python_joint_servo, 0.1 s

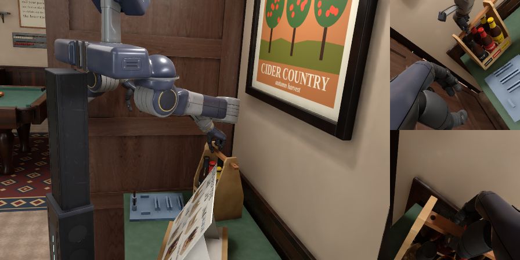R joints -7 77 -99 60 41 -69 101, 588 99 274, 7 13 -99, 96 -28 3, 5, tips 16 34 124, 15 64 125, 6 45 62, -10 43 56, -22 42 51. L joints 106 57 -55 121 92 -100 -23, 303 363 443, 0 -1 -100, -87 50 0, 31, tips 15 -24 125, 24 -70 125, 7 -70 125, -10 -40 66, -22 -39 59. Torso joints 791. Base. Camera -406 -1053 788, 58 77 -27, 81 -59 6
right.servo_j([-0.130, 1.339, -1.730, 1.045, 0.723, -1.210, 1.764])
right.gripper.move(0.005)
right.move_thumb(0.016, 0.034, 0.124)
right.move_index(0.015, 0.064, 0.125)
right.move_middle(0.006, 0.045, 0.062)
right.move_ring(-0.010, 0.043, 0.056)
right.move_little(-0.022, 0.042, 0.051)
left.servo_j([1.852, 0.994, -0.965, 2.114, 1.605, -1.754, -0.402])
left.gripper.move(0.031)
left.move_thumb(0.015, -0.024, 0.125)
left.move_index(0.024, -0.070, 0.125)
left.move_middle(0.007, -0.070, 0.125)
left.move_ring(-0.010, -0.040, 0.066)
left.move_little(-0.022, -0.039, 0.059)
torso.move(0.791)
base.move(0.000, 0.000, 0.000)

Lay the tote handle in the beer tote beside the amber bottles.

right.servo_j([-0.138, 1.339, -1.727, 1.033, 0.725, -1.209, 1.761])
right.gripper.move(0.000)
right.move_thumb(0.021, 0.074, 0.101)
right.move_index(0.024, 0.022, 0.101)
right.move_little(-0.021, 0.041, 0.051)
left.servo_j([1.852, 0.994, -0.965, 2.113, 1.605, -1.754, -0.403])
left.move_middle(0.007, -0.069, 0.125)
left.move_little(-0.021, -0.039, 0.059)
